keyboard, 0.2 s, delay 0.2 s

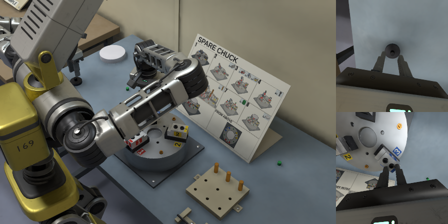R -74 890 1025, 0 100 0, -95 0 32, 19. L -402 974 1313, -1 100 0, 70 0 -72, 34. Base. Camera 1032, 0 68 74, 100 1 0

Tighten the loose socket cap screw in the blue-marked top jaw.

R> a1 q18 x19
